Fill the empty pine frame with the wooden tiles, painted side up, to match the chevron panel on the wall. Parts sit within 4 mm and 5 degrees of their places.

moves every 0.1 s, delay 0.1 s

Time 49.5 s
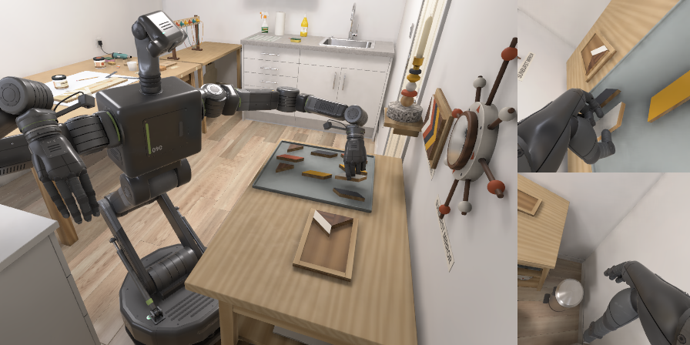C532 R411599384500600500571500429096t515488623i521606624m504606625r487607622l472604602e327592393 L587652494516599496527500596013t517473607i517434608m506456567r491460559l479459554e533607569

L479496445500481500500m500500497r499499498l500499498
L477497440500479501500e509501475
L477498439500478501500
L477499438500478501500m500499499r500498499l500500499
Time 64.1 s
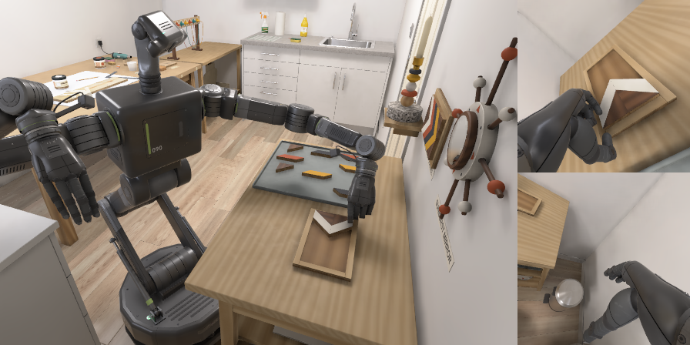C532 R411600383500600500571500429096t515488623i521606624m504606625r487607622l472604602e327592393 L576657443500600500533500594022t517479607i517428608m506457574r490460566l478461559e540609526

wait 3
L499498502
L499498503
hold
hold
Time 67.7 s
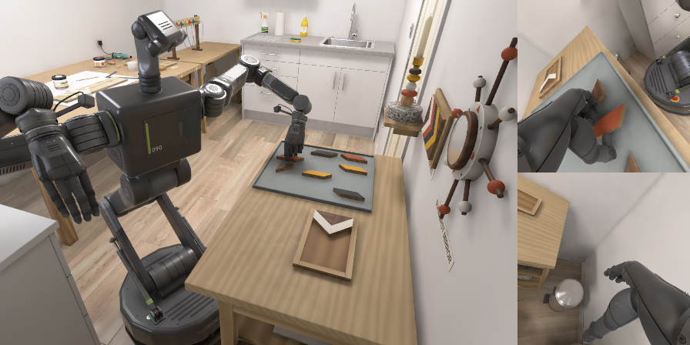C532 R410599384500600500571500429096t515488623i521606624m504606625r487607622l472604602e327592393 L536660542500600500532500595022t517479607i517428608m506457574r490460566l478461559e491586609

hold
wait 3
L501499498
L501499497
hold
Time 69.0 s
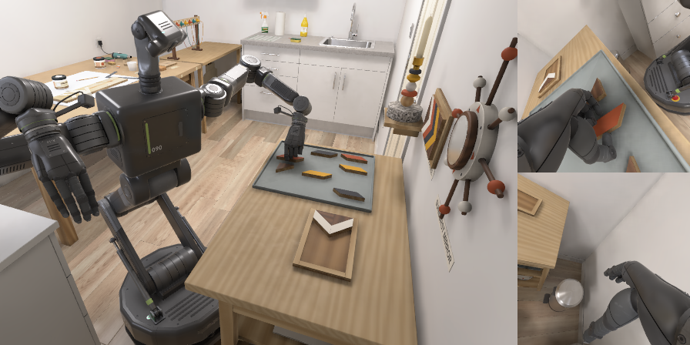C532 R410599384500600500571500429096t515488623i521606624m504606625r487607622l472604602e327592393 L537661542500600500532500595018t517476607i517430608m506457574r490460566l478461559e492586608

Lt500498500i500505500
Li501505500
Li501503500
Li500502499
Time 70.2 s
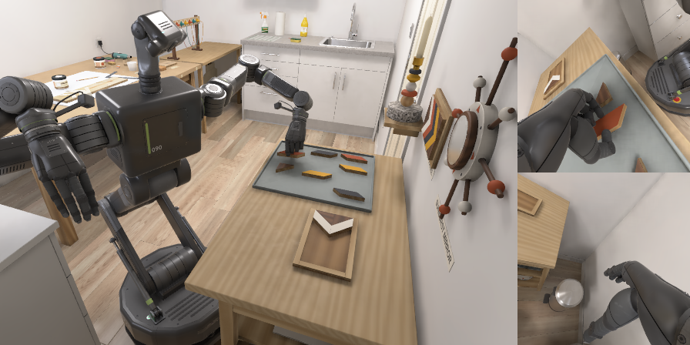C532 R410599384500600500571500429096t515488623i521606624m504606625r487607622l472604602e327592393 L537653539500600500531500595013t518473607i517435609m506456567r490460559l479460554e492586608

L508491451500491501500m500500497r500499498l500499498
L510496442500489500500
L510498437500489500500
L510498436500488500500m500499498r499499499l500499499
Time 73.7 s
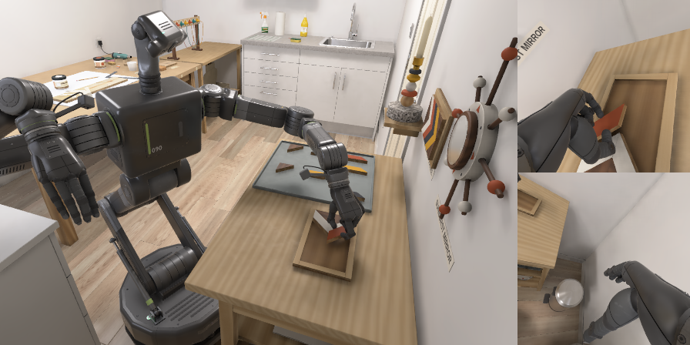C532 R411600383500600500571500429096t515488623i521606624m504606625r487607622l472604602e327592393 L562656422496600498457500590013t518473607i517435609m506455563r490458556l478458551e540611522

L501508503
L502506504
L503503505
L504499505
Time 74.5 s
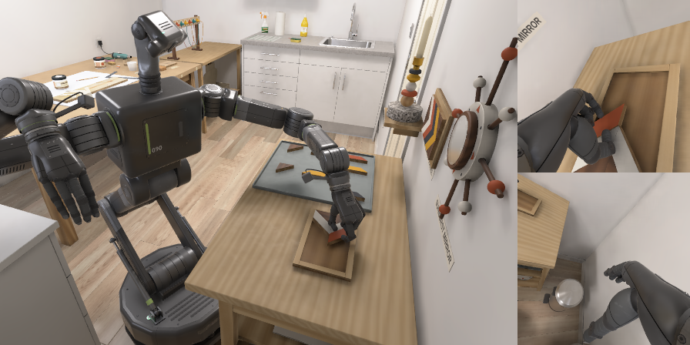C532 R411600383500600500571500429096t515488623i521606624m504606625r487607622l472604602e327592393 L563659424496600498457500590013t518473607i517435609m506455563r490458556l478458551e540613524

Lt500498499i501504499
L500499501t499500500i500501500
Lt500501500i500499500
L500498501t500502500i500498500
L500495501t500503500i500497500
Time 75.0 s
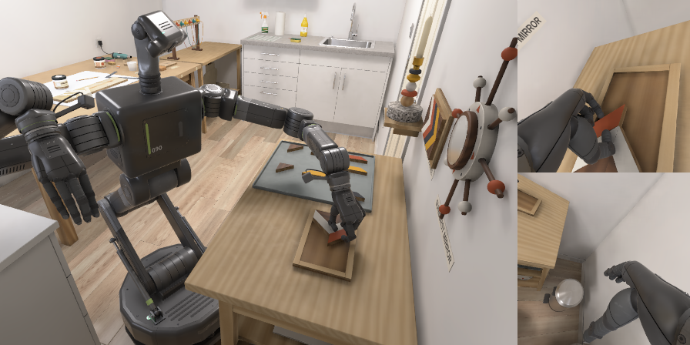C532 R411600383500600500571500429096t515488623i521606624m504606625r487607622l472604602e327592393 L563659424496600498457500590015t517474607i517434609m506455563r490458556l478458551e540613524

L500490502t499506500i499493499m500501505r500500503l500501501
L500484503t499503500m500502507r500501504l501502505
L501480505500501500500i499497499m500502507r500500505l500501504
L505480514500503499500m500500506r500500504l500501503
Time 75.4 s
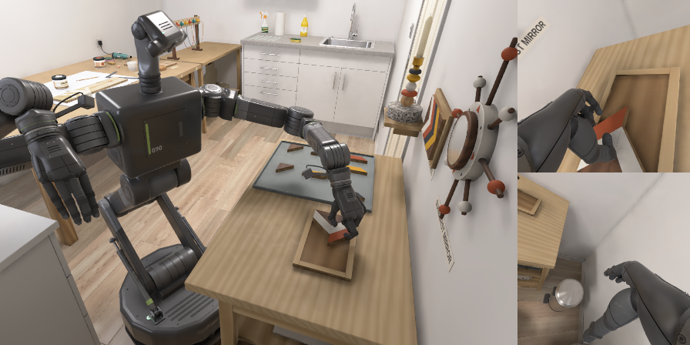C532 R411600383500600500571500429096t515488623i521606624m504606625r487607622l472604602e327592393 L563654425496600498457500590021t517478607i517428608m506457569r490458560l478460555e540611524

L509483526501505499500t500500499m500499504r500500503l500500502
L516487542501507498500m500499503
L519492552501510498500r500500502l501500502e502494545
L522497559501511497500e500494550
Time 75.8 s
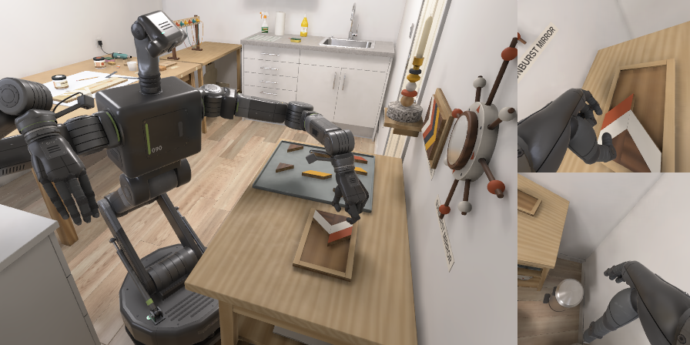C532 R411600383500600500571500429096t515488623i521606624m504606625r487607622l472604602e327592393 L568649439498600500466499594021t517478606i517428608m506457574r490458563l478460557e541608537

L523499561501512497500l500500502
L523500562501512497500r500501501
L522499561500512498500l500500501
L522499561500512497500r500501501
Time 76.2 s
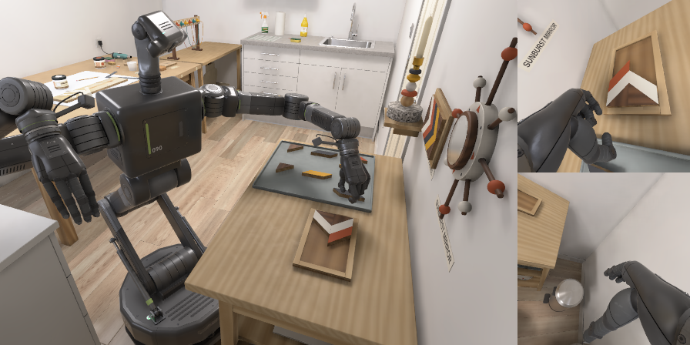C532 R411600383500600500571500429096t515488623i521606624m504606625r487607622l472604602e327592393 L577649463503600501481500598021t517478606i517428608m506457574r490459565l478460559e538607556

L523499562501512497500r500501501
L523499562501512497500
L523500562500511497500
L523500561500511497500
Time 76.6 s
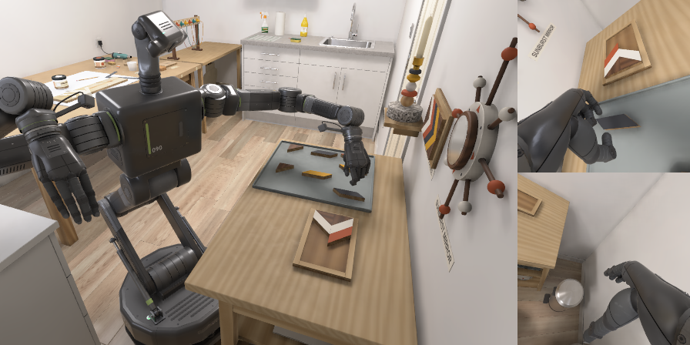C532 R411600383500600500571500429096t515488623i521606624m504606625r487607622l472604602e327592393 L585649488507600500497500600021t517478606i517428608m506457574r490460566l478461559e533605570

L523499560500512497500
L523499561500512497500
L523499561500512496500
L522500560500512496500e497494507
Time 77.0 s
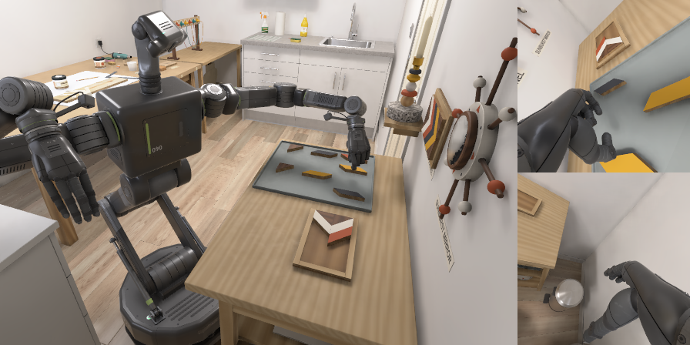C532 R411599384500600500571500429096t515488623i521606624m504606625r487607622l472604602e327592393 L593649513511599498513500599021t517478606i517428608m506457574r490460566l478461559e529603577

L523500561500512497500
L522503558499511497500
L520507553499510497500
L515513541500508497500
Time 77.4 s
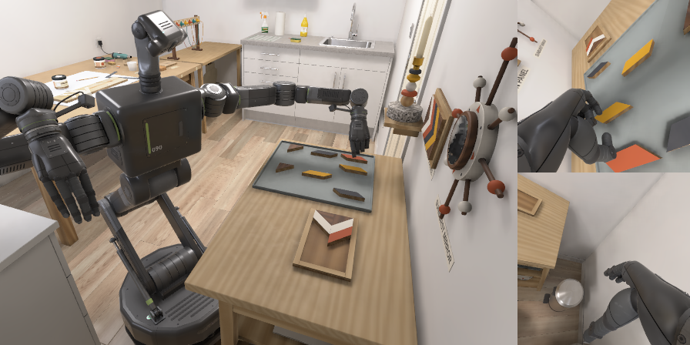C532 R411599384500600500571500429096t515488623i521606624m504606625r487607622l472604602e326592394 L601650536515599495527501596021t517478606i517428608m506457574r490460566l478461559e530603575

L510516527501506498500
L505519513
L502518505
L500515500
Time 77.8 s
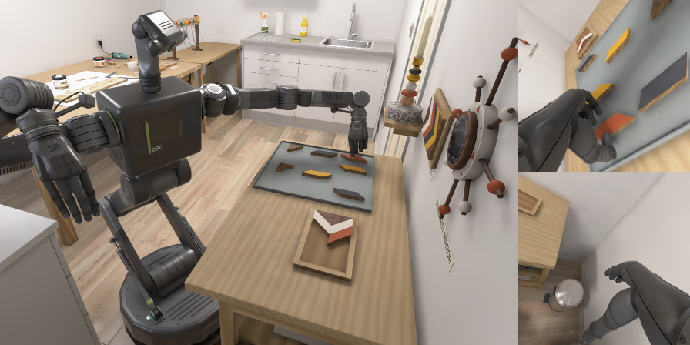C532 R411599384500600500571500429096t515488623i521606624m504606625r487607622l472604602e326592394 L604658544516598494533500595021t517478606i517428608m506457574r490460566l478461559e532606571

L500510500500500500500
L499505499
hold
hold
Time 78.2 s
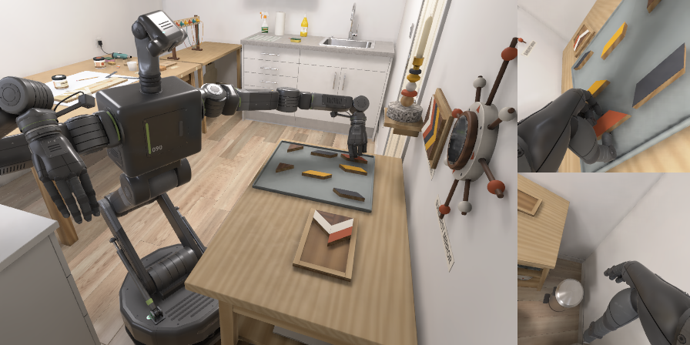C532 R411599384500600500571500429096t515488623i521606624m504606625r487607622l472604602e326592394 L604661544516598494533500594021t517478606i517428608m506457574r490460566l478461559e532607571

hold
L500499500
Lt500498500i500503500
Lt501495500i501505500
Li501505500
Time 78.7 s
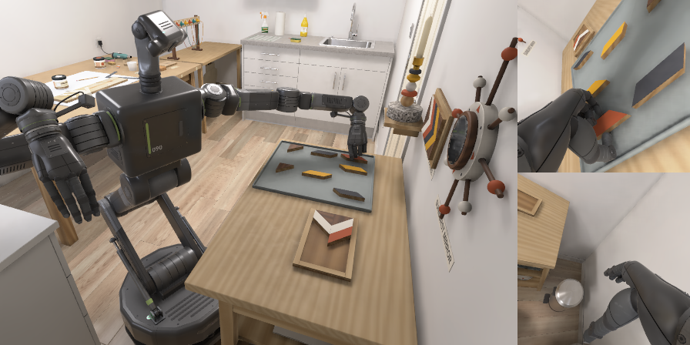C532 R411599384500600500571500429096t515488623i521606624m504606625r487607622l472604602e326592393 L604661544516598494533500595018t517476606i517431608m506457574r490460566l478461559e532607570

Li500505500
L499498500t500498500i500505500
Li500502500
Lt499501500i500501499
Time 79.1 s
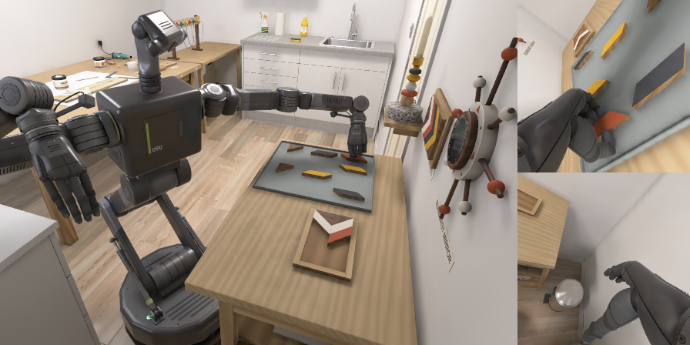C532 R411599384500600500571500429096t515488623i521606624m504606625r487607622l472604602e326592393 L604660544516598494533500595013t517474607i517435608m506457574r490460566l478461559e532607571

Lt500498499i501503498m500500497r500500497l501500498
hold
L500495499t501496499i501505499m500500497r500500497l501500497
L500491499m500500497r500500497
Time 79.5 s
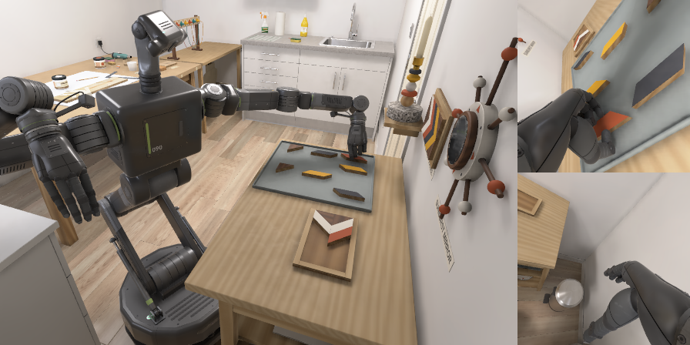C532 R411599384500600500571500429096t515488623i521606624m504606625r487607622l472604602e326592393 L604660544516599494533500595013t518473607i518435608m506457571r490460563l479460557e532607570

L499486498t500496498i501507498m500500497r500500497l500500498
L497482495500501500500m500500497r500500497l500500498
L492480486500503500500
L486482475500505500500m500500497r500499497l500499498
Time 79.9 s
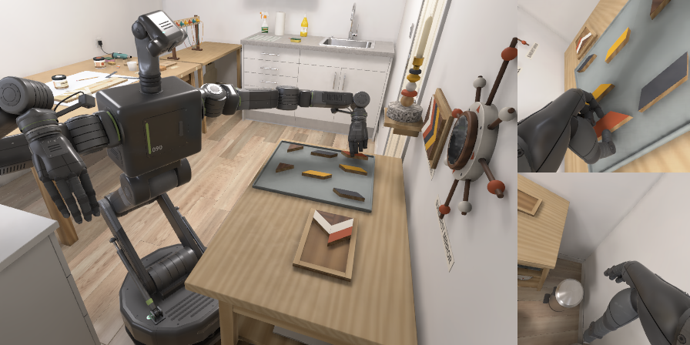C532 R411599384500600500571500429096t515488623i521606624m504606625r487607622l472604602e326592393 L603654542516599494534500594013t518473607i518435609m506456567r490460560l479460554e532605572

L478487462500508500500
L473493451500511500500m500500497r500499498l500499498e498497505
L469497444500512501500e501498499
L468498441500512501500t499496498m500499498r500499499l500499498
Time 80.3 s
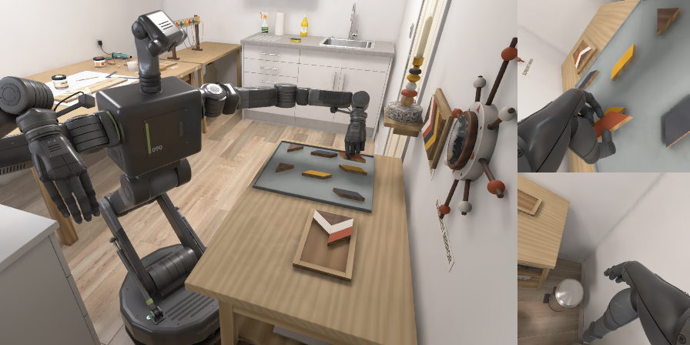C532 R411599384500600500571500429096t515488623i521606624m504606625r487607622l472604602e327592393 L594651524515599492546500589013t518473607i518435609m506456564r490459557l478459552e531604574

L468499440500512501500
L468499441500512500500
L468499440500513500500r499499499
L468498441500513501500
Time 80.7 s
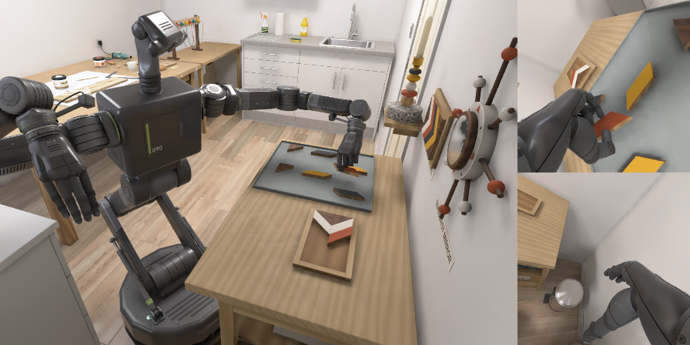C532 R411599384500600500571500429096t515488623i521606624m504606625r487607622l472604602e327592393 L582651499513599491561500579013t517473607i518435609m506455563r490458557l478458551e534606568

L468498442500512501500
L468499442500512501500e510505464
L468499442500512500500e509504461
L468499442500512500500e508504456
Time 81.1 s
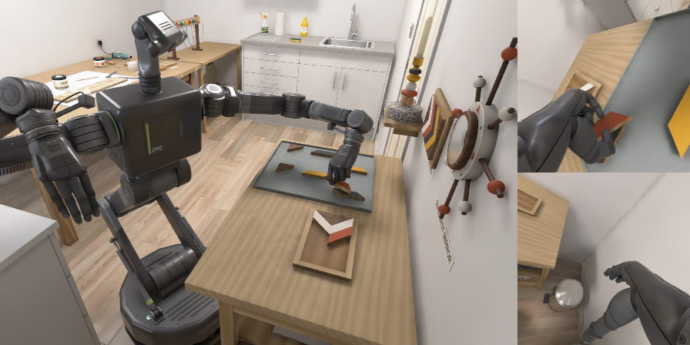C532 R411599383500600500571500429096t515488623i521606624m504606625r487607622l472604602e327592393 L570651476510599489573500568013t517473607i518435609m506455563r490458556l478458551e538609554

L467499441500513500500e506505452
L469499442500512500500e503504449
L468500441500512500500e500503446
L469501443500512500500e496502445
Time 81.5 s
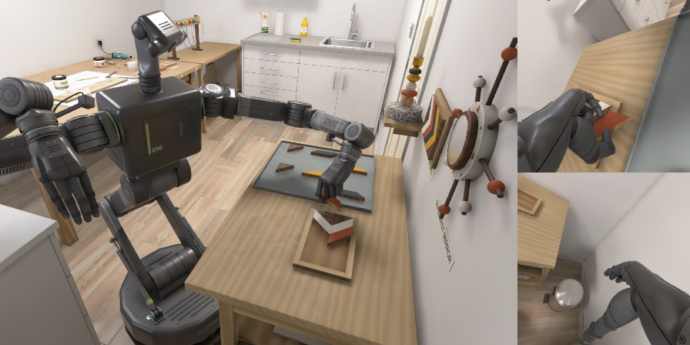C532 R411600383500600500571500429096t515488623i521606624m504606625r487607622l472604602e327592393 L559651451508599488584500555013t517473607i518435609m506455563r490458556l478458551e541610533

L470504448500512500500e493502446
L474504455499510500500e491502452
L482505468500507500500e491501465
L489505481500504500500
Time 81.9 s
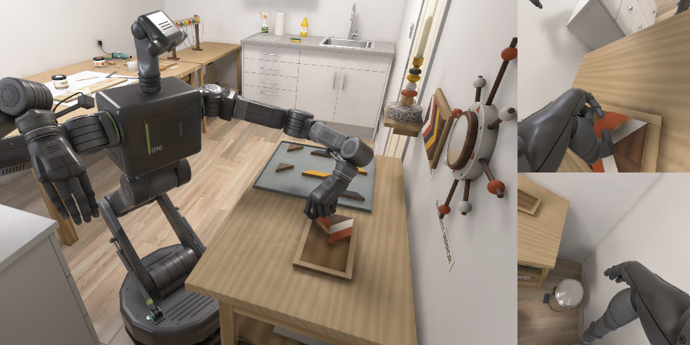C532 R411600383500600500571500429096t515488623i521606624m504606625r487607622l472604602e327592393 L549653432506599488591500542013t517473607i518435609m506455563r490458556l478458551e538611514

L495504492
L498502498
L501501501499500500500
L501499502
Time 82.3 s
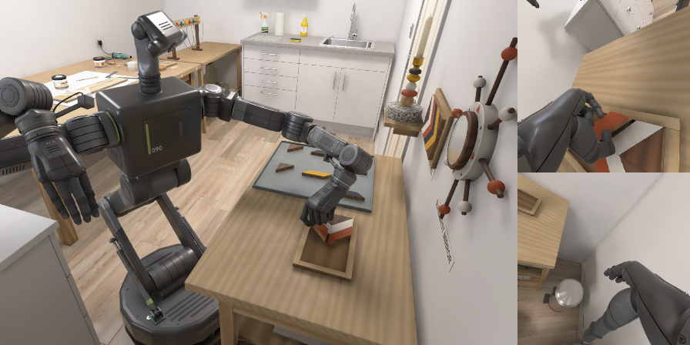C532 R411600383500600500571500429096t515488623i521606624m504606625r487607622l472604602e327592393 L548655430506599487591500541013t517473607i518435609m506455563r490458556l478458551e537611511

hold
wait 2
L500502501501499500500
L500505500501498501500
L501507499
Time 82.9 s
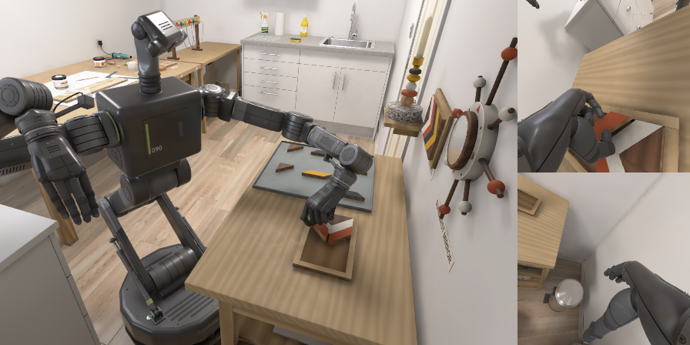C532 R410600383500600500571500429096t515488623i521606624m504606625r487607622l472604602e327592393 L548655430506599488591500542013t517473607i518435609m506455563r490458556l478458551e537612511

L503505499
L502503499
L502502500
L501502501500499499500
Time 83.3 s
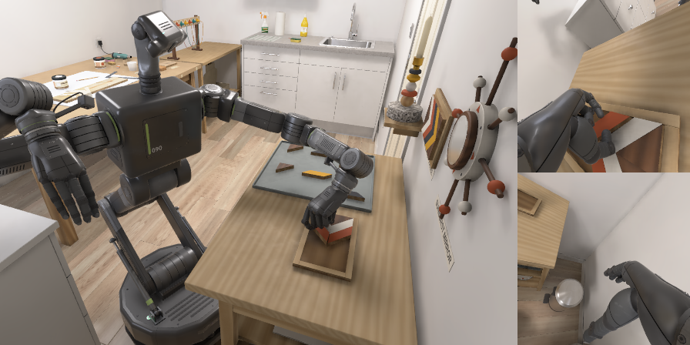C532 R411600383500600500571500429096t515488623i521606624m504606625r487607622l472604602e327592393 L549657429505599488591501542013t517473607i518435609m506455563r490458556l478458551e537613510

L501502503
L500502504500498500500
hold
hold
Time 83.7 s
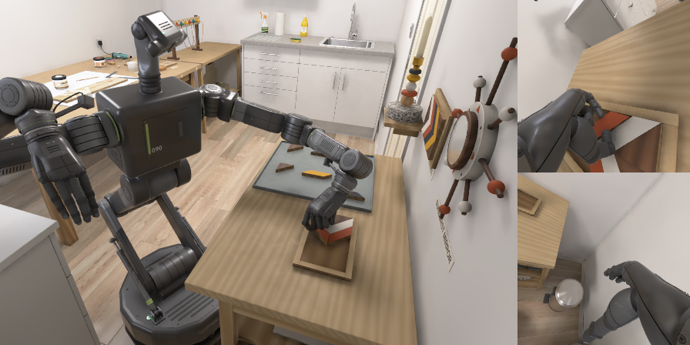C532 R410600383500600500571500429096t515488623i521606624m504606625r487607622l472604602e327592393 L549659430506599488590500544013t517473607i518435609m506455563r490458556l478458551e537613511

hold
L500499502t500497499i501505498
L500500502t500499499i500502499
Lt500501500i500499500
L500498501t500502500i500498500
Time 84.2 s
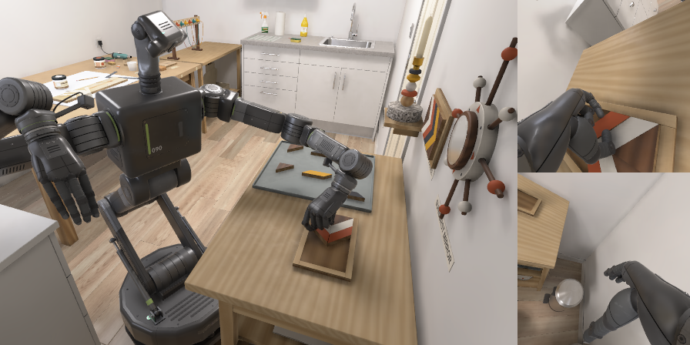C532 R411600383500600500571500429096t515488623i521606624m504606625r487607622l472604602e327592393 L549659430505599488590500544013t517473607i518435609m506455563r490458556l478458551e537614512

L500494501t500503500i500497500
L500490501500499500500t499506500i499493500m500501504r500500503l500501503
L500485502t499504499i499494499m500500506r500501504
L501481506i499497499m500500506r501503504l501502506
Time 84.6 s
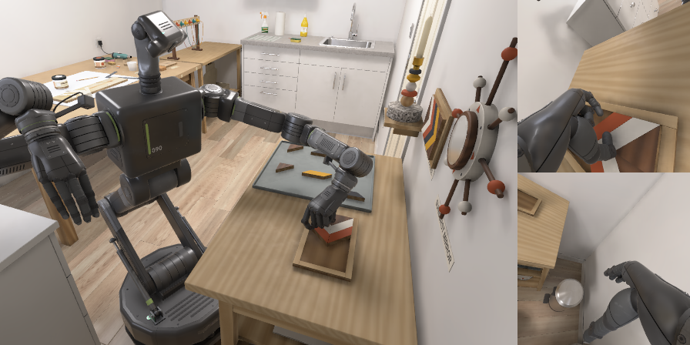C532 R411600383500600500571500429096t515488623i521606624m504606625r487607622l472604602e327592393 L549656430506599489589500545022t517479607i517428608m506456567r490458559l478459553e537612512

L504480516500498500500m500500506r500501505
L507482527499495500500t500499500m500501505r500501505l500500503
L510487542499492500500r500499503l500500502e511496549
L512493554499490500500m500500502r500500502l500500502e509497560
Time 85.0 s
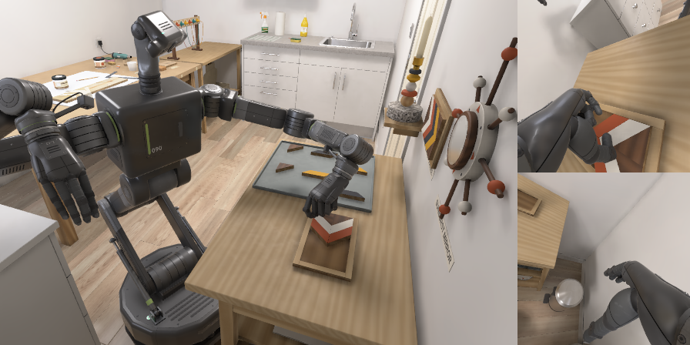C532 R410600383500600500571500429096t515488623i521606624m504606625r487607622l472604602e327593393 L551649440507599488586500550021t516479606i517428608m506457573r490460564l478460558e540610524

L514497561500489500500r500500502e504498566
L515498563500489500500e499498566
L515500564500489500500e494496565
L515500563499489500500e490493562
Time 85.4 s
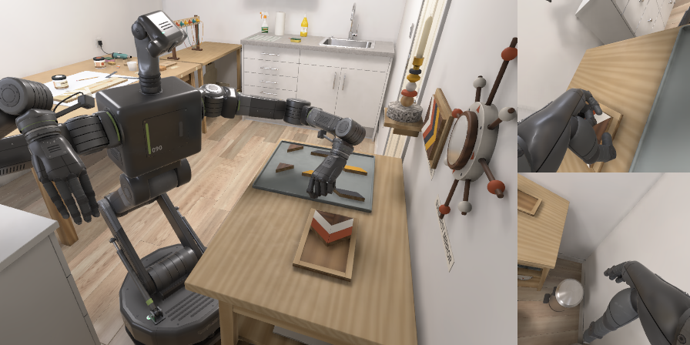C532 R411600383500600500571500429096t515488623i521606624m504606625r487607622l472604602e327593393 L556649464509599489578500563021t517478606i517428608m506456574r490460566l478460559e539609550

L515499563499488500500
L515500563500489500500
L515499562500489500500
L515499563500489500500
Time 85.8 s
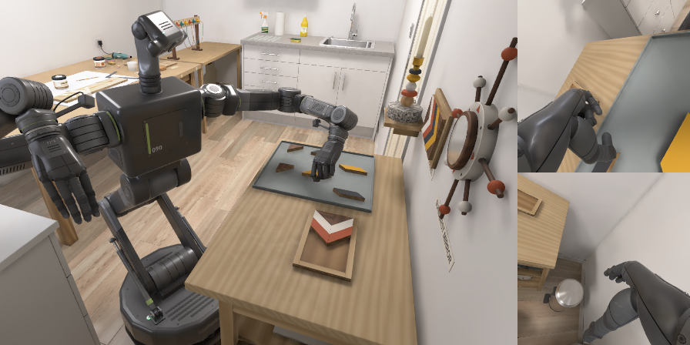C532 R411600384500600500571500429096t515488623i521606624m504606625r487607622l472604602e327592393 L561649490511599489567500574021t517478606i517428608m506456574r490460566l478460559e531605573

L515499562500489500500
L515499562500489500500
L515499563500488499500
L515500563500488499500
